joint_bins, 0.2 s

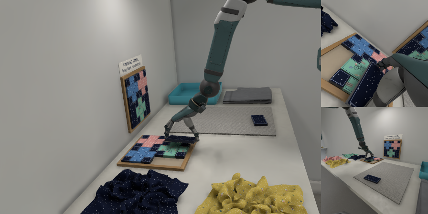R joints 19 65 98 -22 7, 618 -174 55, 5 6 -100, 91 -42 2, 96, tips 16 -19 119, 21 111 122, 4 110 123. Torso joints 796. Base. Camera 685 837 518, 0 -95 -30, -99 3 -10

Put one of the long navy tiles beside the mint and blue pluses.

120 129 125 129 129 255 128 128 128 128 128 128 128 128 128 128 128 128 128
